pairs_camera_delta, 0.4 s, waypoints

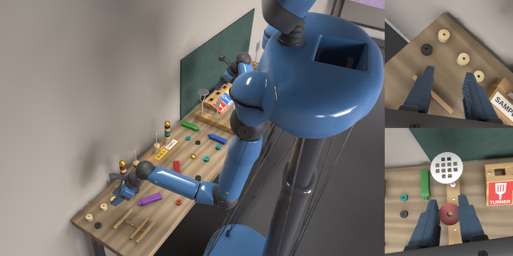R 140 -228 1896, -51 50 70, 44 -55 71, 28. L -319 292 1460, -62 58 53, 0 -67 74, 42. Base. Camera 1296, 3 -77 -64

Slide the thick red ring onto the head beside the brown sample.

R: position x=-103 y=+74 z=-89 rotation rx=-0.2 ry=-11.0 rz=-7.9 grip=-28 | L: position x=-85 y=+62 z=-11 rotation rx=-1.8 ry=-1.4 rz=-8.7 | base forward=+0 left=+0 turn_left=+0.0
